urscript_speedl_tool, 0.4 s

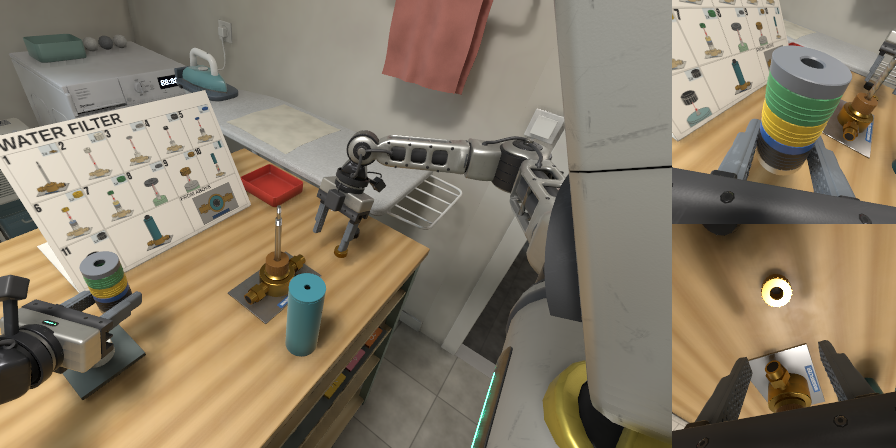R 53 509 586, -20 96 -21, 73 0 -68, 68. L -275 458 342, 20 34 92, 98 0 -22, 45. Base. Camera 584, 8 63 78, 99 -13 0

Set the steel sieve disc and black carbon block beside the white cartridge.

speedl(in_tool([-0.192, -0.027, -0.031, 0.09, -1.23, 0.13]), a=5) # right
rq_move(98) # right
speedl(in_tool([-0.105, -0.083, -0.058, 0.18, 0.00, -0.07]), a=5) # left
rq_move(173) # left
set_base([0.000, 0.000, 0.000])
